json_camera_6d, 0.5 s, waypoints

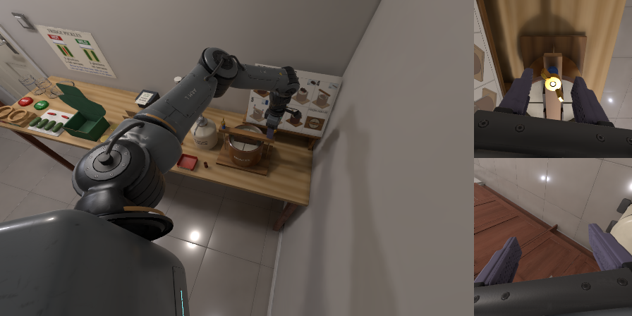R -145 750 651, -64 47 61, 76 25 60, 94. L 167 -127 915, 0 54 84, -45 75 -48, 55. Base. Head 75 57. Camera 1742, 0 -54 -84
{"right": {"position": [-0.145, 0.750, 0.651], "rotation": [-0.129, -0.845, 0.519, 0.761, 0.252, 0.598], "gripper": 0.094}, "left": {"position": [0.167, -0.127, 0.915], "rotation": [0.895, 0.374, -0.245, -0.447, 0.754, -0.481], "gripper": 0.055}, "base": [0.000, 0.000, 0.000], "head": [1.315, 0.998]}

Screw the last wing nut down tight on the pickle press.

{"right": {"position": [-0.145, 0.750, 0.651], "rotation": [-0.129, -0.845, 0.519, 0.761, 0.252, 0.598], "gripper": 0.094}, "left": {"position": [0.166, -0.127, 0.915], "rotation": [0.780, -0.528, 0.336, 0.626, 0.658, -0.419], "gripper": 0.060}, "base": [0.000, 0.000, 0.000], "head": [1.313, 0.998]}
